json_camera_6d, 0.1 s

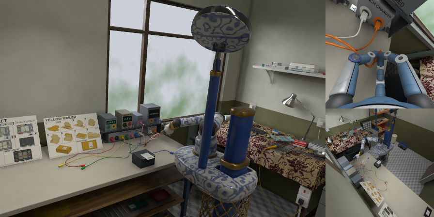R 14 210 2133, -39 37 84, 86 -20 48, 0, tips 0 -11 145, 3 2 142, -7 7 145. Base. Camera 818, 9 -96 -26
{"arm": {"position": [0.014, 0.210, 2.133], "rotation": [-0.342, -0.909, 0.239, 0.855, -0.195, 0.481], "gripper": 0.000, "thumb": [0.000, -0.011, 0.145], "index": [0.003, 0.002, 0.142], "middle": [-0.007, 0.007, 0.145]}, "base": [0.000, 0.000, 0.000]}

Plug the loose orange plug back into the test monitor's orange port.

{"arm": {"position": [0.012, 0.208, 2.133], "rotation": [-0.336, -0.912, 0.236, 0.787, -0.134, 0.602], "gripper": 0.000, "thumb": [0.000, 0.002, 0.138], "index": [-0.007, -0.004, 0.135], "middle": [0.009, -0.005, 0.134]}, "base": [0.000, 0.000, 0.000]}
